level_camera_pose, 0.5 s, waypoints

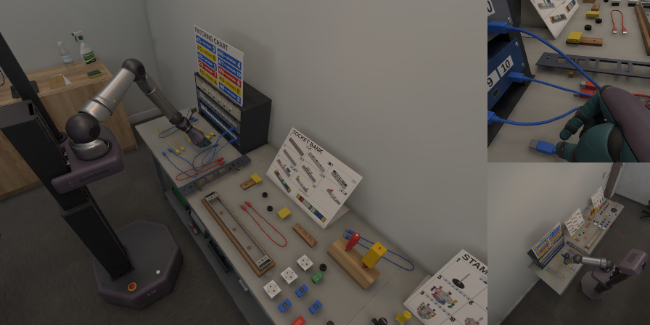R -184 1009 1191, 51 79 34, 55 0 -83, 0, tips 15 38 125, 16 55 126, 6 44 74, -10 40 66, -21 39 60. Base. Camera 1842, 2 70 71, 100 -2 0
R454752548551579534555500417000t500500500i500500500m500500500r500500500l500500500 B500500500

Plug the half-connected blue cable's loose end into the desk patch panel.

R460762552550579535557500418014t500488499i498512499
